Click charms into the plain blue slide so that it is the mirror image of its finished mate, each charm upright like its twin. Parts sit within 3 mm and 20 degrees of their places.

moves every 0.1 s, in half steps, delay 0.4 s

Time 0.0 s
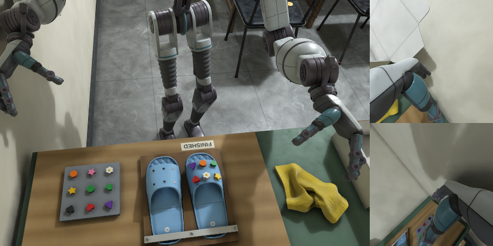C556 R401655377568538438434497425119t521486652i530630654m506630655e390656543 L590651330442521421418489557119t521513652i530370654m506370654e605694488

hold
R510504502500498500500
R526510509499494498500
R550518515497488497500
R571528524497482497500
R586534528496478495500
R593536529496476495500
R598536529494476496500
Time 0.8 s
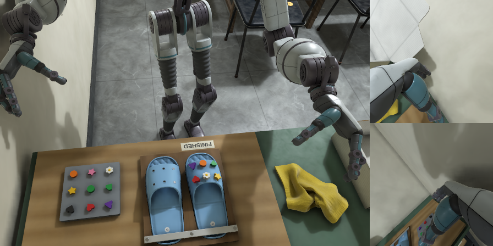C556 R404657378570538440436497423119t521486652i530630654m506630655e391655544 L590651329442521421418489557119t521513652i530370654m506370654e605694488

R600538531494474496500
R600538531496474495500
R600538531496474495500
R600538531496474495500e539534500
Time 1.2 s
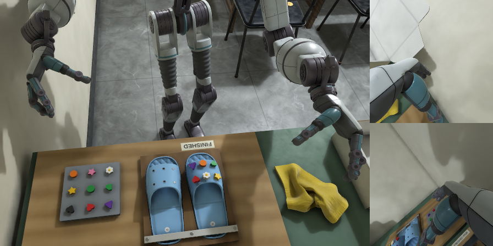C556 R422663384579534450448496415119t521486652i530630654m506630655e393655548 L590651330442521421418489557119t521513652i530370654m506370654e605694488

R600538531495474493500e514516492
R595536528496476495500e505510491
R588536527497478497500e512516493
R572528521497480497500e508516492
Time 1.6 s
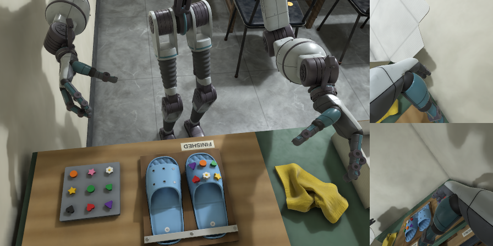C556 R442671390588530462462494408119t521486652i530630654m506630655e401661549 L590651330442521421418489557119t521513652i530370654m506370654e605694488

R553520516498484496500e494506492
R530510509e493502490
R511506504500496500500e496500495
hold
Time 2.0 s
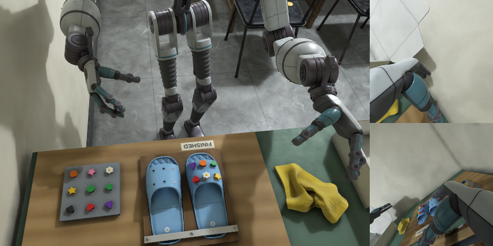C556 R461678397593526475477491403119t521486652i530630654m506630655e405665549 L590651329442521421418489557119t521513652i530370654m506370654e605694488

hold
hold
B500500499
B502500491
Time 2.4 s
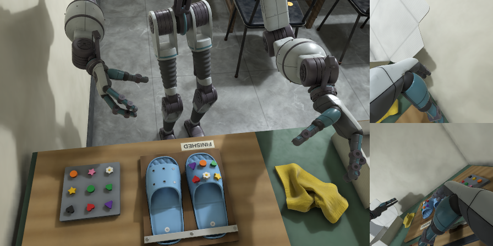C556 R467681399595525481482491402119t521486652i530630654m506630655e405666547 L590651330442521421418489557119t521513652i530370654m506370654e605694488

B504500477
B507500461
R501500497 B509500447
B511499435
B513499427
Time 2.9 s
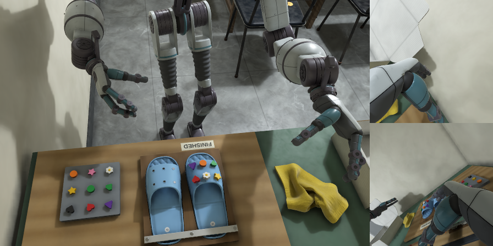C556 R466680399595525480482491402119t521486652i530630654m506630655e405666547 L589651329442521421419489557119t521513652i530370654m506370654e605694487

B514499423
B514499423
B513499426
B512499433
